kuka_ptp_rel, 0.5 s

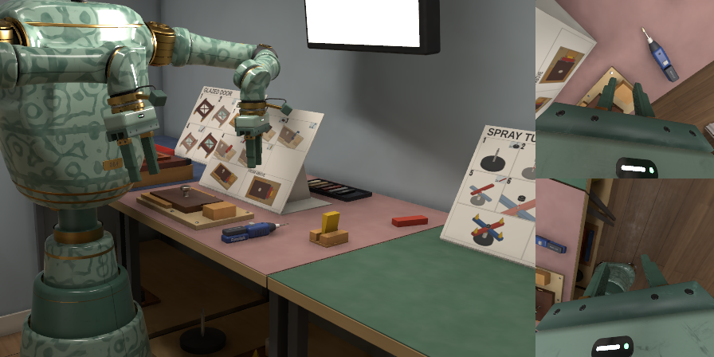R joints 91 47 -90 123 104 -98 92, 432 -159 217, 22 8 -97, 26 -97 -2, 56. L joints 79 62 -87 126 107 -103 112, 379 262 162, 3 1 -100, 27 -96 0, 30. Torso joints 368. Base. Camera 1328 -978 486, -57 79 -23, 81 59 1

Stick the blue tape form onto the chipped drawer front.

R: PTP_REL {A1 -0.01, A2 0.02, A3 0.01, A4 -0.02, A5 -0.01, A6 0.02, A7 -0.05}
L: PTP_REL {A1 1.85, A2 -2.38, A3 1.21, A4 -19.77, A5 -1.14, A6 0.87, A7 7.52}
L: GRIP(26.4)
